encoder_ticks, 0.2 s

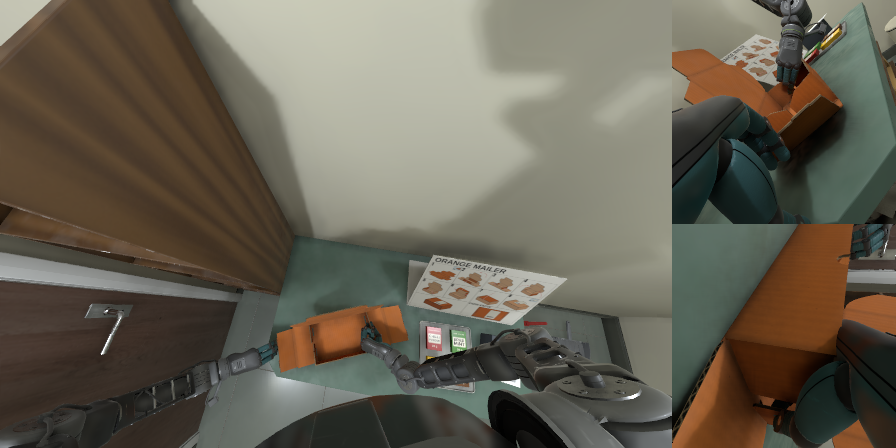R joints 0 35 -101 76 -90 -56 64, 137 -125 848, 79 -13 -61, 16 99 -1, 0, tips 10 37 123, 17 48 124, 6 45 62, -11 43 55. L joints 21 56 -112 73 24 47 -15, 131 267 864, 19 -40 -90, 0 91 -40, 54, tips 15 -12 124, 21 -82 125, 4 -81 125, -12 -83 122. Torso joints 671. Base. Head -12 69. Camera 215 -12 1809, 35 -8 -93, -21 -98 0
2052,2442,903,2913,1020,1407,2781,0,10,37,123,17,48,124,6,45,62,-11,43,55,2290,2683,776,2874,2325,2588,1881,54,15,-12,124,21,-82,125,4,-81,125,-12,-83,122,671,0,0,2048,1911,2831

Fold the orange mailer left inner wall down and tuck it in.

2050,2425,902,2878,1013,1400,2790,0,21,78,99,26,11,97,7,45,63,-10,43,56,2306,2678,761,2913,2337,2576,1871,55,15,-12,124,21,-81,126,4,-82,125,-12,-83,122,670,0,0,2048,1910,2831
